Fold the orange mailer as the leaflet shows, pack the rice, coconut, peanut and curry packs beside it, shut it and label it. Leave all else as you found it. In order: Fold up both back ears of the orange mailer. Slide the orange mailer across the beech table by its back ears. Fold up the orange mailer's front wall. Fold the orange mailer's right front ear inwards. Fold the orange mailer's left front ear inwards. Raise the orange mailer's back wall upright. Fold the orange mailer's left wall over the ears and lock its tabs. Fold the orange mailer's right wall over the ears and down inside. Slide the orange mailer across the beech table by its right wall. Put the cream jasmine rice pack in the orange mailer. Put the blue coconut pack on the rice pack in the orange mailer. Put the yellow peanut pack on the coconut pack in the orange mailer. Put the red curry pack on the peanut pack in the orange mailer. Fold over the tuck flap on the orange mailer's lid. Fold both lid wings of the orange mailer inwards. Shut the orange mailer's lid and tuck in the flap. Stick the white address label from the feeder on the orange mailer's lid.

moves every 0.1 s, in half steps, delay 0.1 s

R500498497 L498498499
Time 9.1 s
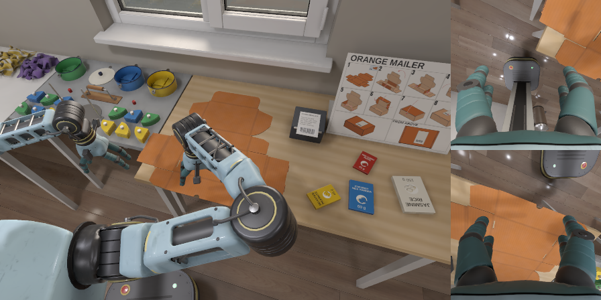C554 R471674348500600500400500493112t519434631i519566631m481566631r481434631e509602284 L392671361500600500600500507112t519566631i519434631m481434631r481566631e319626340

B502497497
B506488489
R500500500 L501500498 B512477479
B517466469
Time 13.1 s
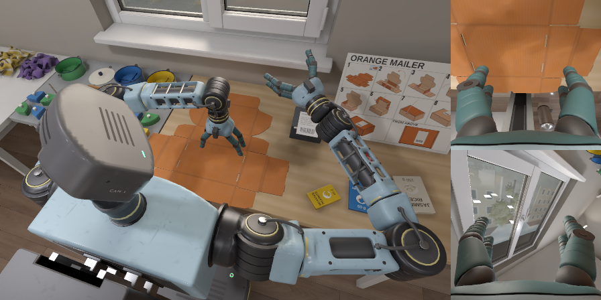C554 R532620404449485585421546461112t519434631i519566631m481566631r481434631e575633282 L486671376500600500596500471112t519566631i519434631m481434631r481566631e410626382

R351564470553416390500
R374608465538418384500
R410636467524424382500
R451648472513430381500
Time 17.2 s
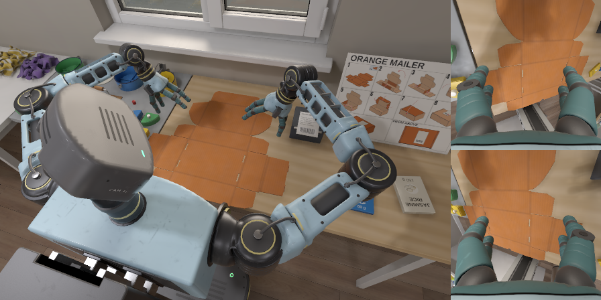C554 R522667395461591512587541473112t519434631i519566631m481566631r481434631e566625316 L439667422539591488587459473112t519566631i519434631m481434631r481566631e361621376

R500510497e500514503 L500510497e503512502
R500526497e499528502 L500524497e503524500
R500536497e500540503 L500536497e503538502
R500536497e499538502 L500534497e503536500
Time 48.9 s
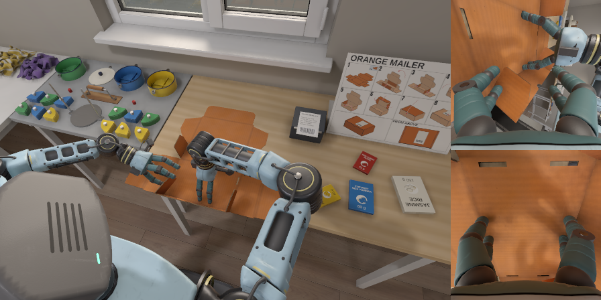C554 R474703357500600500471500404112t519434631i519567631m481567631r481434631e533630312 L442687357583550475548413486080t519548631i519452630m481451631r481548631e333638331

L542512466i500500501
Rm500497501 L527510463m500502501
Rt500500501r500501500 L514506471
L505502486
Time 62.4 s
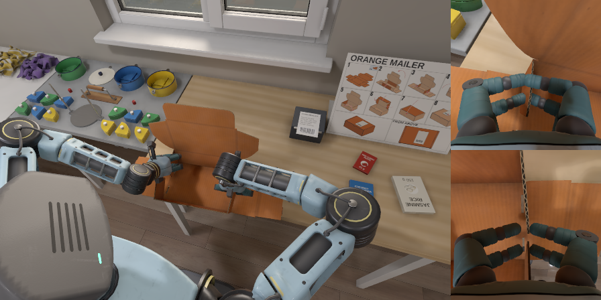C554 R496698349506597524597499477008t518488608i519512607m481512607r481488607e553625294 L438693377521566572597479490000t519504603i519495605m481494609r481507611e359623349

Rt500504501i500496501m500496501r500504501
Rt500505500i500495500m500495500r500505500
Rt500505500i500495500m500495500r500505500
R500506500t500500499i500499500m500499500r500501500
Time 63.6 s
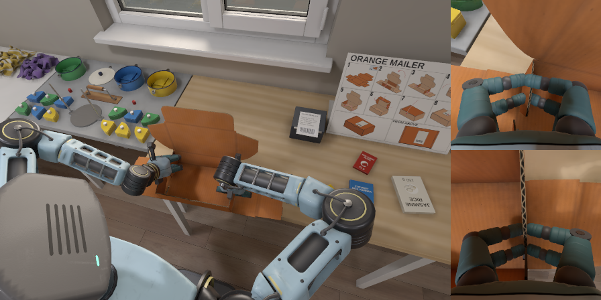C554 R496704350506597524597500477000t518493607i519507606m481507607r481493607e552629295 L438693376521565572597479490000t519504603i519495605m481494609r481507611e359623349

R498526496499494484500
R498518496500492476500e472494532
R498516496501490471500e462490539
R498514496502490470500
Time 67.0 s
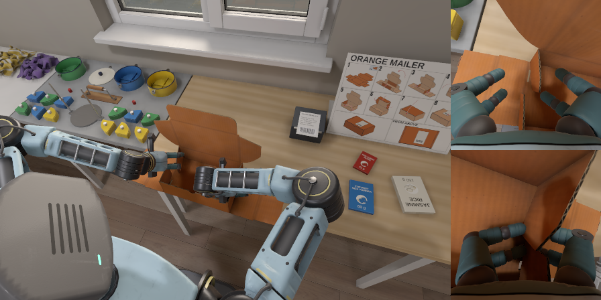C554 R495706350534589529594468488001t518493608i519510608m481509608r481493605e540626306 L437687373522580556597487481071t518550624i519462620m481462620r481531614e353616345

L444472474448524490500t500493498
L426484473446518476500r500503502
L416492473445514470500
L409502476448512467500
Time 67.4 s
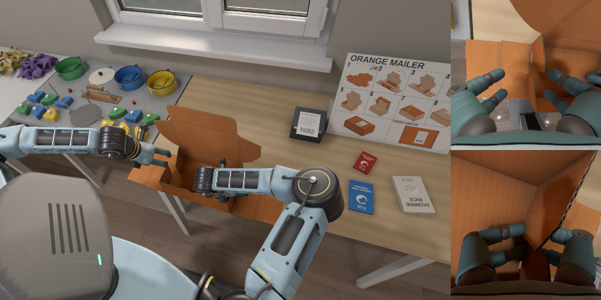C554 R495706350535589529594468488001t518493608i519510608m481509608r481493605e540626306 L427681368531592524593476471060t518538620i519462620m481462620r481538620e335620332

L404516475453512463500
L396530476459508461500
L389542476466506458500
L390546477471504459500
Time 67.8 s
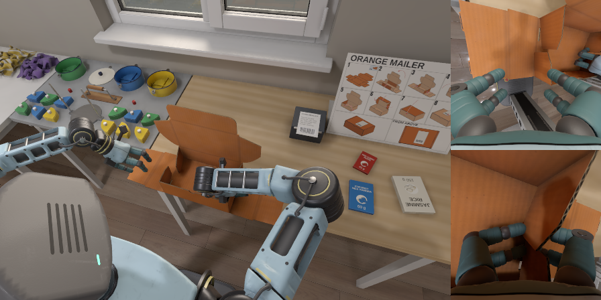C554 R495706350534589529594468488001t518493608i519510608m481509608r481493605e540626306 L413683364549587500584453475060t518538620i519462620m481462620r481538620e325629319

L399544479474504461500
L425534485480502473500
L453522490487502483500
L478512496
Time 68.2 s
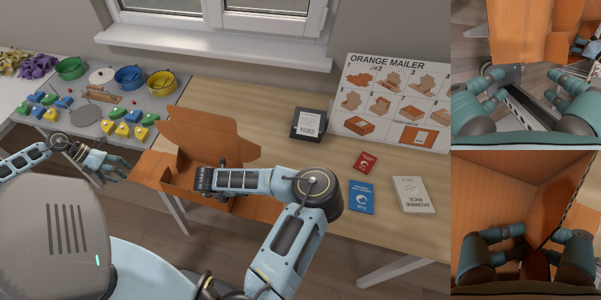C554 R495706350535589529594468488001t518493608i519510608m481509608r481493605e540626306 L397689360567573486571432482060t518538620i519462620m481462620r481538620e320636304

hold
hold
hold
hold
hold
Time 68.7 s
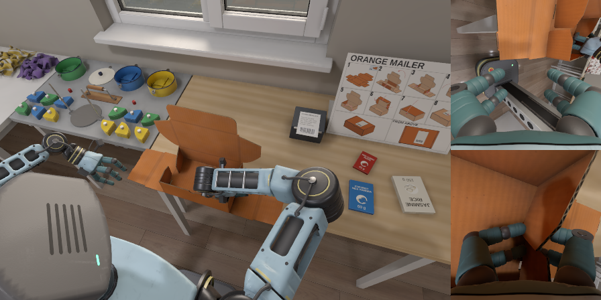C554 R495706350534589529594468488001t518493608i519510608m481509608r481493605e540626306 L394691359569571484569429483060t518538620i519462620m481462620r481538620e319637303

L500500500
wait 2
R501514498499498494500 L502500501
R500514497499496494500
R500514497499494494500
R500514497500492497500
R498514496
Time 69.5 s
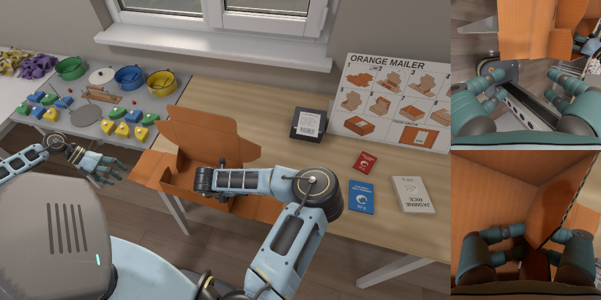C554 R495706351534589529594467490001t518493608i519510609m481509608r481493605e540626306 L394691360569571484569429483060t518538620i519462620m481462620r481538620e319637303

R498514496500492497500
hold
R501514496499496494500
R501514496
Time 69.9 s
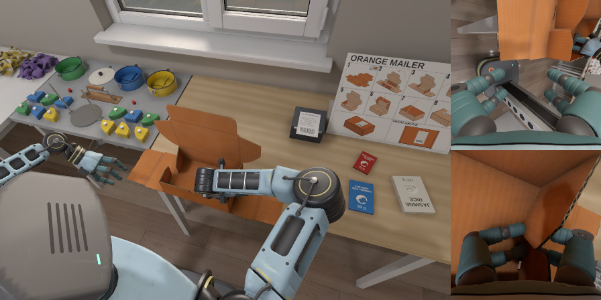C554 R495706351533589530594468492001t518493608i519510609m481509608r481493605e541626306 L394691360569571484569429483060t518538620i519462620m481462620r481538620e319637303

hold
hold
L533504512500504503500
L564506527501510506500
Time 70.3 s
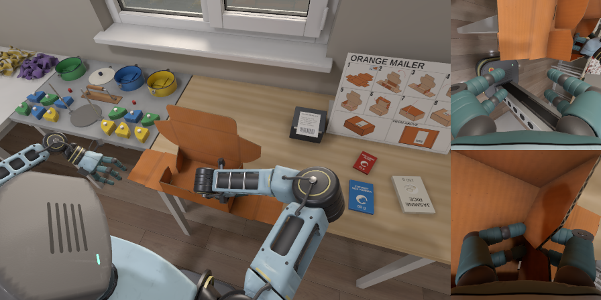C554 R495706351534589530594467492001t518493608i519510609m481509608r481493605e540626306 L394691360569571484569429483060t518538620i519462620m481462620r481538620e319637303

L589510538501514506500
L597510541502514507500
L595512537502512507500
L588514535502508507500
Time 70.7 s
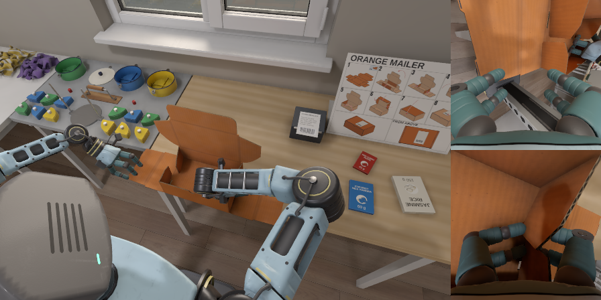C554 R495706351534589530594467492001t518493608i519510609m481509608r481493605e540625306 L408692366565573479570432478060t518538620i519462620m481462620r481538620e325632318

L579520531502504507500
L569524528504502505500
L549528518504500505500
L527528510
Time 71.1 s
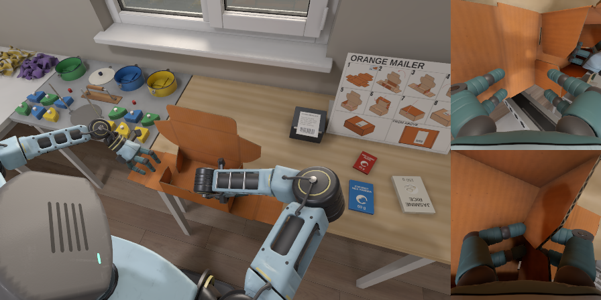C554 R495706351534589530594467492001t518493608i519510609m481509608r481493605e540625306 L422697371561576477572435474060t518538620i519462620m481462620r481538620e336628334

R501514496502500497500 L510520497502496501500
R501512496505504496500 L500510490
R501512496505506496500 L496504485501494498500
R501512496506506495500 L496504482500494500500
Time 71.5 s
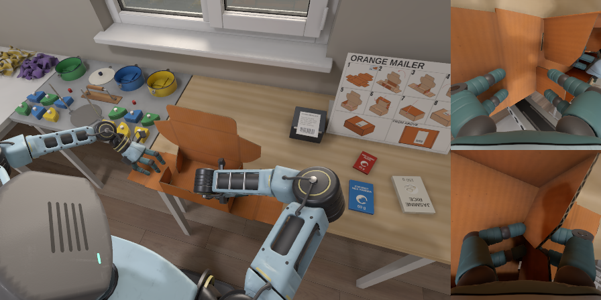C554 R495706351534589531594467490001t518493608i519510609m481509608r481494605e540626306 L423699371561577479572436475058t518538620i519463620m481463620r481538620e337629335

R501512496508506496500 L496504482500494500500i500498500
R502512497509508494500 L496502482500494500500m500498500
L491490486i500497500
L481478489m500497501
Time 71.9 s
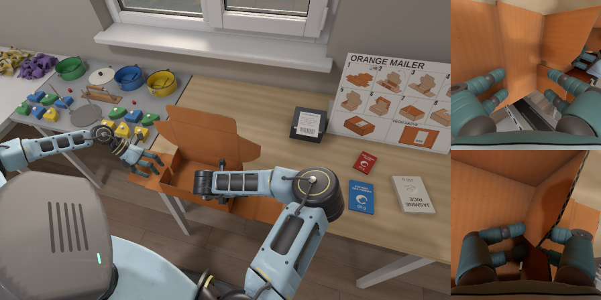C554 R495706351536588533593468485001t518493608i519509609m481509608r481494605e540626306 L421699368561577482573436477059t518538620i519463620m481463620r481538620e334629332

L464472488498498496500m500498501
L449476485496500495500i500500501m500500501
L433484481498500493500i500501500m500501500
L425490477496500492500
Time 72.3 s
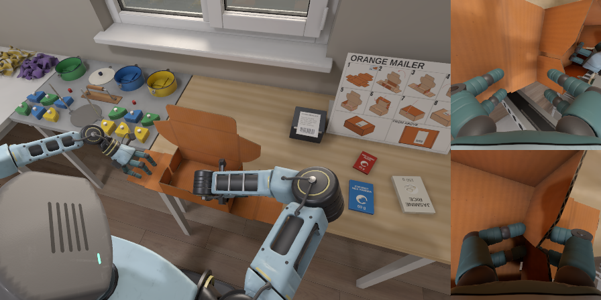C554 R495706351536588533593468485001t518493608i519509609m481509608r481494605e540626306 L415695367563576481572435478061t518538620i519461620m481461620r481538620e330630327

L420494474497500490500
L420496474496500492500
L422496475496502492500
L429496478498502493500
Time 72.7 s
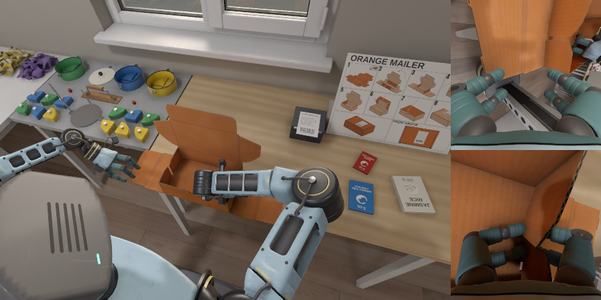C554 R495706351536588533593468485001t518493608i519509609m481509608r481494605e540626306 L402694363567572481569430479060t518538620i519462620m481462620r481538620e323633315

L447496484
L468498489498500496500
hold
hold
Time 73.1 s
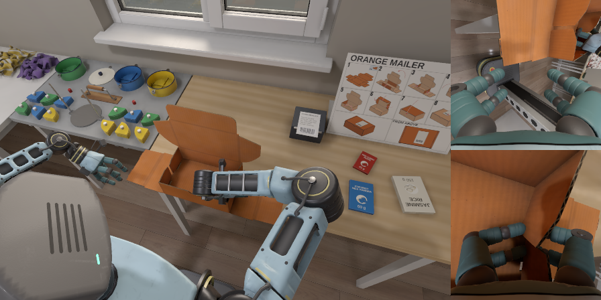C554 R495706351536588533593468485001t518493608i519509609m481509608r481494605e540626306 L393693360569569480566428480060t518538620i519462620m481462620r481538620e320635306

hold
hold
L502518501500504497500
L505538504498506493500
L506552505497506490500
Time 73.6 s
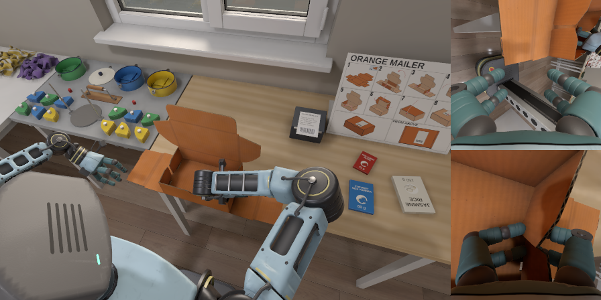C554 R495706351536588533593468485001t518493608i519509609m481509608r481494605e540626306 L393696360570568478565427479060t518538620i519462620m481462620r481538620e321635308

L509554504497506490500
L520538500
L533518492500502497500
L542504486
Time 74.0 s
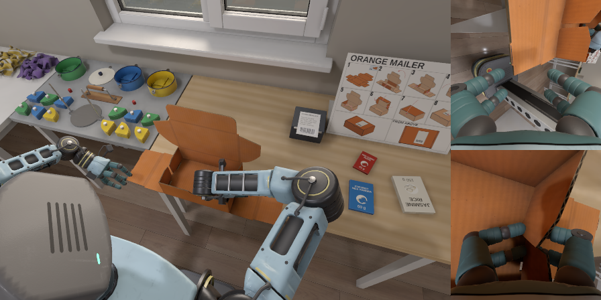C554 R495706351536588533593468485001t518493608i519509609m481509608r481494605e540626306 L396703361572564475561423479060t518538620i519462620m481462620r481538620e323634314

L543496485
L535472489498500499500
L528446496500500497500
L522426504498500493500
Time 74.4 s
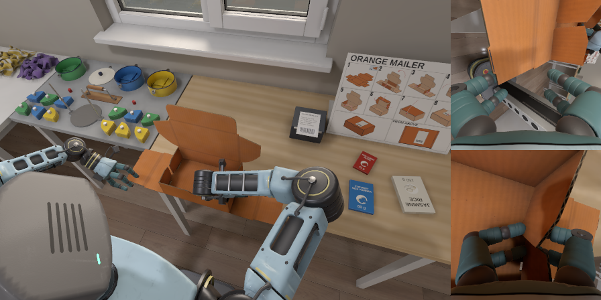C554 R495706351536588533593468485001t518493608i519509609m481509608r481494605e540626306 L402699359573564475560423479060t518538620i519462620m481462620r481538620e323634314

L522420514497500488500
L525422520493500482500
L530424524492500477500
L535426523490500473500
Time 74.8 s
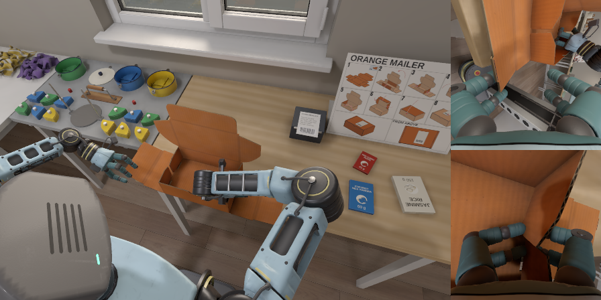C554 R495706351536587533593468484001t518493608i519510609m481509608r481494605e540626306 L406686362578557473554418482061t518538620i519461620m481462620r481538620e323633315

L541428522489500467500i500502500
L545432520488500462500
L547436520488500459500
L551442518486500458500i500503500
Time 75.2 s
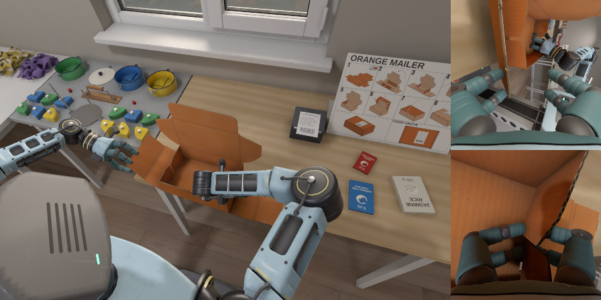C554 R495706351536587533593467484001t518493608i519510609m481508608r481494605e540626307 L413674365587538469536407488061t518538620i519461620m481462620r481538620e326632320

L554446514486500455500
L557454510484498454500i500501500
L556462504484498454500e525502540
L558470495485498457500i500499500e527504537
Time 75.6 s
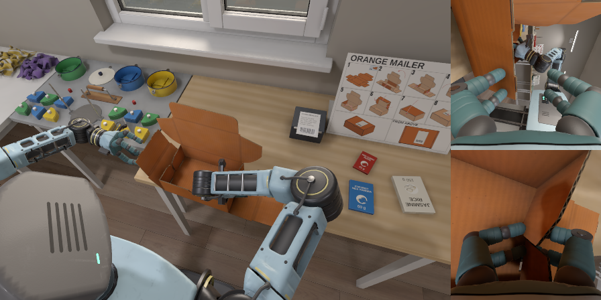C554 R495706351537587533593467484001t518493608i519510609m481508608r481494605e540626307 L423665367594511467510401496059t518538620i519463620m481461620r481538620e330632326

L555478488487498461500e527508534
L542486486490498470500e520512524
L527494490494500481500e514514515
Lm500501500
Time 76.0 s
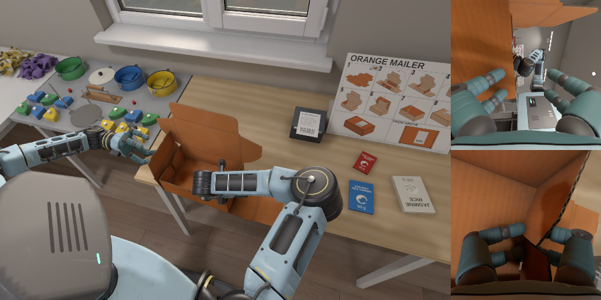C554 R495706351537587533593467484001t518493608i519510609m481508608r481494605e540626307 L430661366594491467491400503060t518538620i519462620m481462620r481538620e333634331

L507498498
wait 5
L502498497
hold
hold
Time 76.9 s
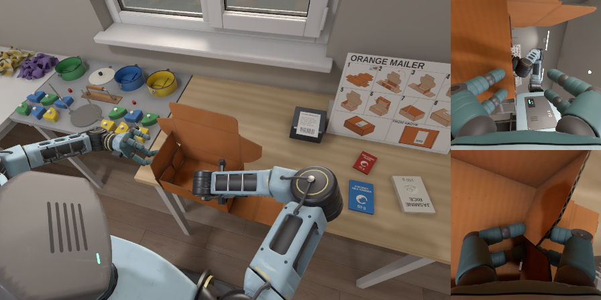C554 R495706351537587533593467484001t518493608i519510609m481508608r481494605e540626307 L431661365594490467490401503060t518538620i519462620m481462620r481538620e334634331

hold
L508512503500502500500t500492494i500509493m500509493r500491493
L514524508500504500500t500487490i500512490m500513490r500487490
L516534512500506500500t500489490i500512490m500511490r500488490
L517540510500506500500t500495496i500503498m500503498r500497498
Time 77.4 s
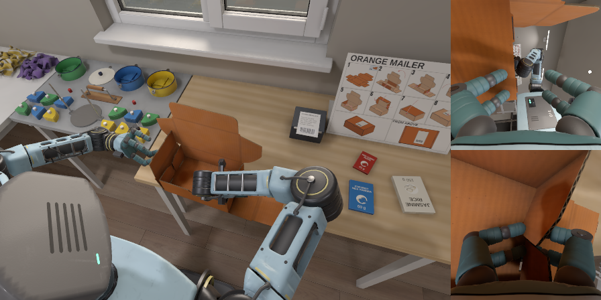C554 R495706351537587533593467484001t518493608i519510609m481508608r481494605e540626307 L432663366593489466490401503041t519528613i519471614m481471613r481529614e336635334

L512542507500504500500t500496498i500507497m500506497r500493497
L512546501499502502500t500491495i500515492m500514492r500486492
L508546499502502507500t500486491i500522485m500521485r500478485
L508546496505500514500t500501500i500498500m500499500r500501500
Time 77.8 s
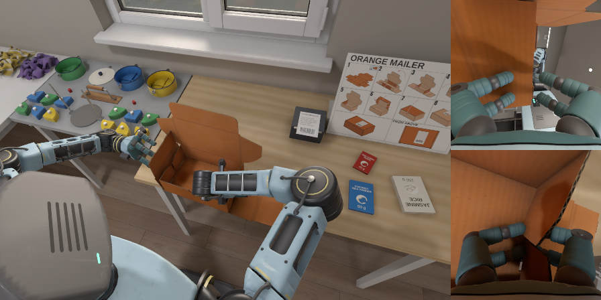C554 R495706351537587533593467484001t518493608i519510609m481508608r481494605e540626307 L434671367592489463490401504022t518520608i519482607m481482607r481518608e340638338

L505546496509500521500i500490504
L507544498512500531500t500508503i500487507m500488507e502482504
L505542496515500538500t500505502
L504540498517500542500i500498501
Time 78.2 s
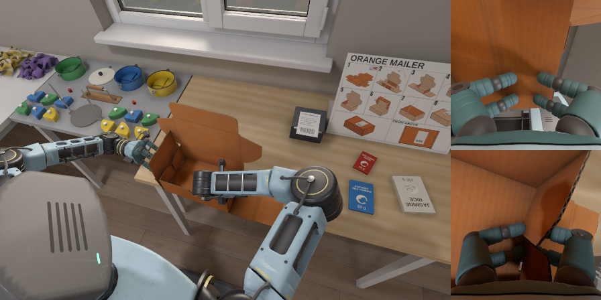C554 R495706351537587533593467484001t518493608i519510609m481508608r481494605e540626307 L434678367593500463500400500027t518523609i519479608m481480608r481520609e341638338

L503538500517500545500
L502536501519500546500r500501500
L506530499519500546500
L511522495516500539500t500499500
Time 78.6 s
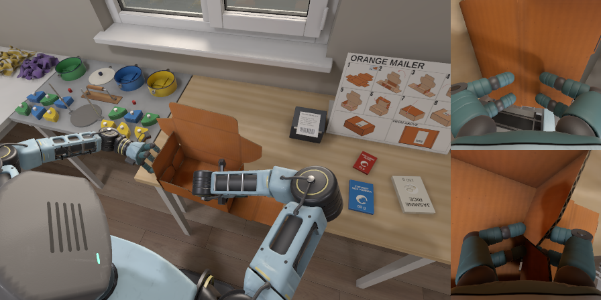C554 R495706351537587533593467484001t518493608i519510609m481508608r481494605e540626307 L435686367588530464528405489032t518525610i519477609m481477609r481523609e340632338

L519512491512500531500
L525504489509500521500t500499499
L528500488509500519500t500499500e508484506
L531502488509500521500e510488507
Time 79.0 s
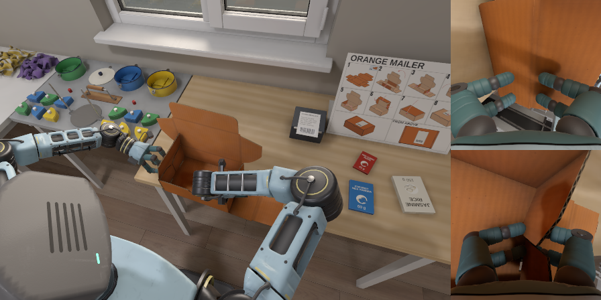C554 R495706351537587533593467484001t518493608i519510609m481508608r481494605e540626307 L437688366582547468544412482029t518523608i519477609m481477609r481522608e341628338

L527506490510500530500e515482511
L521508491513500537500r500503502e518476513
L515510493517500542500t500502502r500503503e524466515
L510512493517502545500t500502502r500503503e527466517
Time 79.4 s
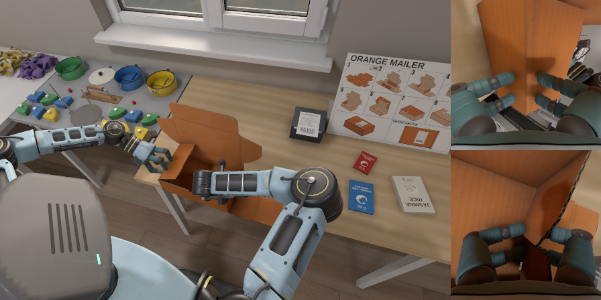C554 R495706351536587533593467484001t518493608i519510609m481508608r481494605e540626307 L440689365573562471558422477029t518522608i519477609m481477609r481522608e343625340

L508514496519500546500e529472518
L507514498519500546500e536474522
L506516499519500546500e547466524
L504516498517500547500e551468525
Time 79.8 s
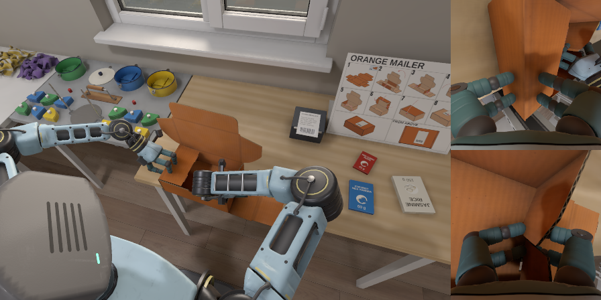C554 R495706351537587533593467484001t518493608i519510609m481508608r481494605e540626307 L440692365554581479575442470030t518524610i519477609m481477609r481524610e348620343

L504516498517500547500e556470526
L501518498519500546500r500499500
L501520498519500546500
L501524498519500546500t500499500i500501500m500501500r500501500
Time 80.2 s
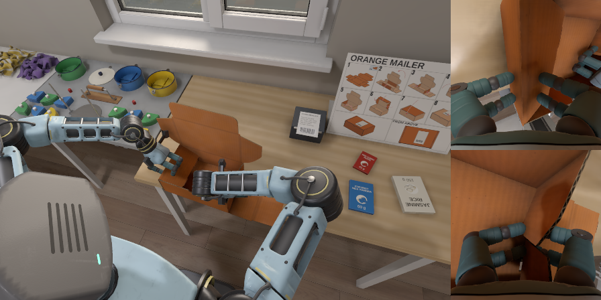C554 R495706351537587533593467484001t518493608i519510609m481508608r481494605e540626307 L440695365531594488588467465031t518524610i519477609m481477609r481524610e358614347

L500528500517500542500t500496498i500505498m500505498r500497499e575480523
L497534500515500538500e566498521
L497542500512500531500i500505498m500505498r500496498e553510519
L498548499508500523500t500498500e550514517
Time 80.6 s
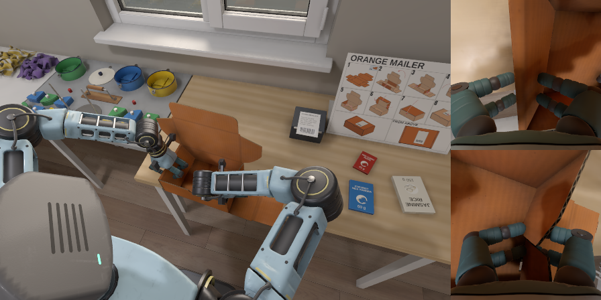C554 R495706351537587533593467484001t518493608i519510609m481508608r481494605e540626307 L439699365508600497593491463024t518521608i519480608m481480608r481522609e369612350

L498536499505500511500t500498500i500503499m500503499r500497499
L497522500503500500500i500504499m500504499r500497499
L496510499500500493500t500498499
L494508501499500492500i500505498m500504498r500497499
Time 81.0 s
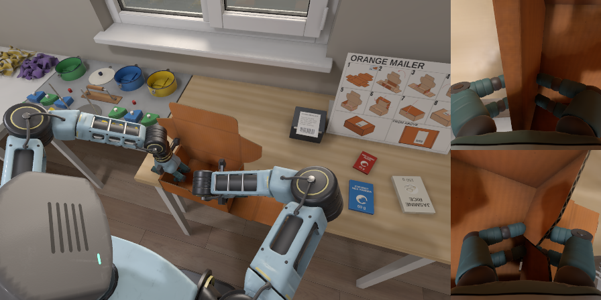C554 R495706351537587533593467484001t518493608i519510609m481508608r481494605e540626307 L439703366503600501593497463022t518520607i519482607m481482607r481520607e371613351

L493508502499500492500t500497499m500504498
L493506502498500489500m500504498r500495498
L494504501497500488500
L494502501495500484500t500495498i500504498m500504499r500494497
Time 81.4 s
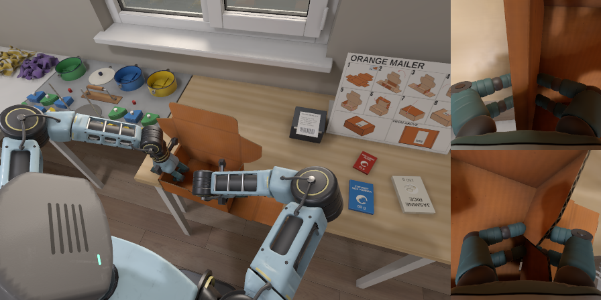C554 R495706350537587533593467484001t518493608i519510609m481508608r481494605e540626307 L439703366508600501593493463020t518520607i519484606m481484606r481521607e368614351

L494500501493500482500
L496498499491502481500t500494497i500505498m500504499r500492496
L497496500491502481500
L497496500492502484500t500493496i500505498m500504499r500490495
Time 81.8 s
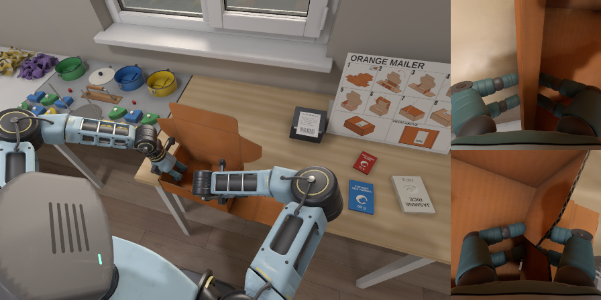C554 R495706351537587533593467484001t518493608i519510609m481508608r481494605e540626307 L439703366518598497591482463019t518520608i519485606m481485605r481521608e362616349

L496500502498500496500
L495506504503498512500t500493495i500506497m500505498r500489493
L495510504510498524500t500493495
L495514506512498528500e545502516
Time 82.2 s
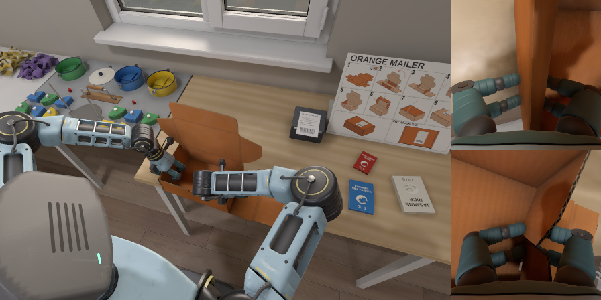C554 R495706351537587533593467484001t518493608i519510609m481508608r481494605e540626307 L438703366518598497591482463015t518518607i519487605m481487605r481518607e363616350

L495518506510500527500i500506497m500505498r500491494
L495522506508500523500t500494495i500506496
L495526506i500508494m500508495r500491495
L495530506t500494495i500509493m500509494r500490495
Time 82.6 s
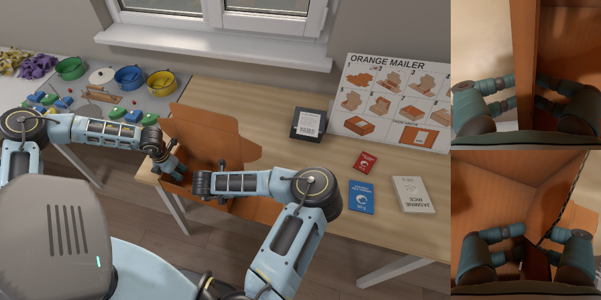C554 R495706350537587533593467483001t518493608i519510609m481508608r481493605e539626307 L438704366504600503593498463014t518517607i519487606m481487605r481517605e369615351

L495528504499500504500t500493495
hold
L496526505
Lt500493494i500509494m500509495r500490496
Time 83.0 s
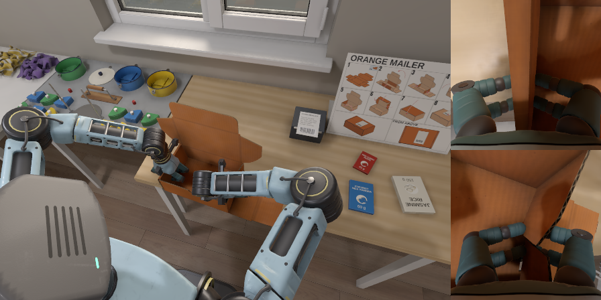C554 R495706350537587533593467483001t518493608i519510609m481508608r481493605e539626307 L438705367503600504593499463013t518516607i519487604m481488603r481516603e370616352

hold
Lt500492494i500510493m500510494r500489495
hold
hold
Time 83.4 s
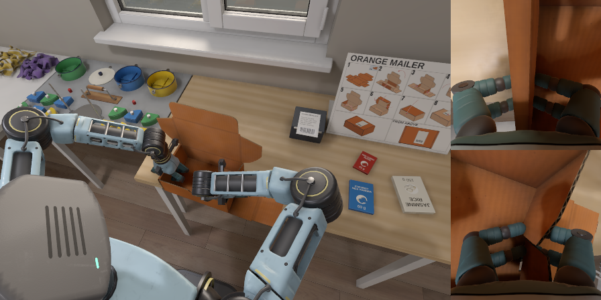C554 R495706350537587533593467483001t518493608i519510609m481508608r481493605e539626307 L438705367503600504593499463011t518515606i519488603m481488603r481515603e370616352

hold
Li500509495m500508496r500492496
Lt500496495i500507496
Li500506497r500494497
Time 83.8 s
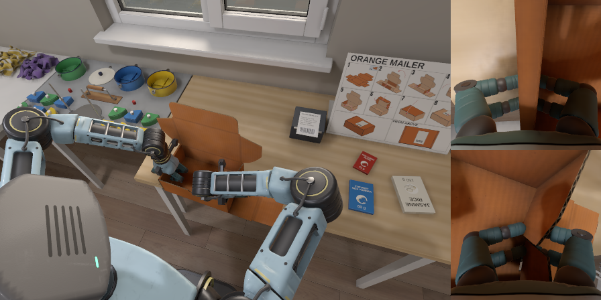C554 R495706350537587533593467484001t518493608i519510609m481508608r481494605e540626307 L437706367502600504593499463004t518512606i519492601m481492601r481511602e370616352

hold
Lt500497496i500504498m500504498r500495498
L506512499t500498498i500502499m500502499r500498499
L508508496t500501500i500499500m500499500r500501500
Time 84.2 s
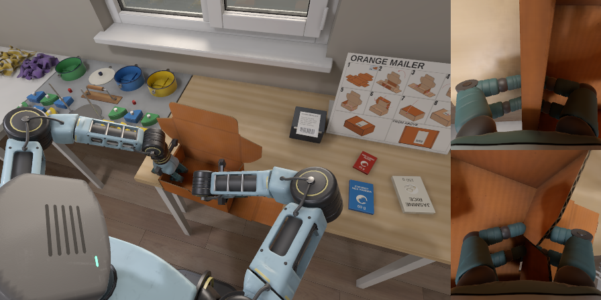C554 R495706350537587533593467484001t518493608i519510609m481508608r481494605e540626307 L437706367502600504593500463005t518512606i519492601m481492601r481512603e370616352

L511504495t500503500i500498500m500498500r500502500
L512500494t500505500i500496500m500496500r500504500
L513496492t500507501i500491503m500491503r500509503
L513494489t500503502i500492507m500492507r500505506
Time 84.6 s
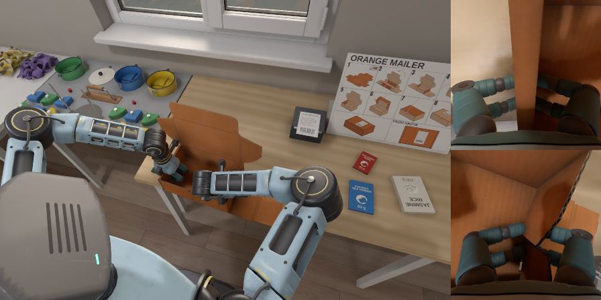C554 R495706350537587533593467484001t518493608i519510609m481508608r481494605e540626307 L438705367502600504593500463016t518518607i519486603m481486603r481516603e370616352

L509494491498500499500t500497502r500500506
L504496495498500496500t500497502i500496505m500496505r500499504
L498498499496500492500t500496501i500498502m500498502r500497502
L496498499496502492500t500495500r500495500
